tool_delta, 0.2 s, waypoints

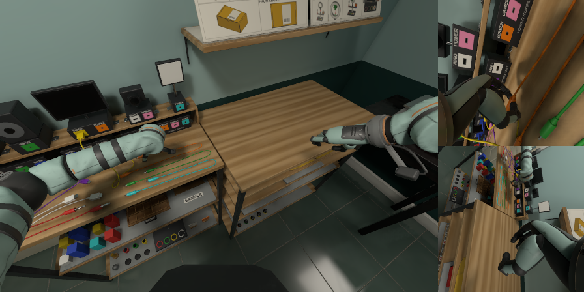R 294 339 295, 16 90 40, -93 0 37, 14, tips 14 20 91, 14 58 92, 6 36 62. L -304 515 393, -39 90 -19, 43 -1 -90, 1, tips 15 -29 89, 16 -49 91, 6 -37 54. Base. Head 0 41. Camera 1365, 0 75 66, 100 0 0

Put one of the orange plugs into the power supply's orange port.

R500500500500500500501t500500500i500500500m500500500 L502497478507500515499t500499500i500502500m500499500 B500500500
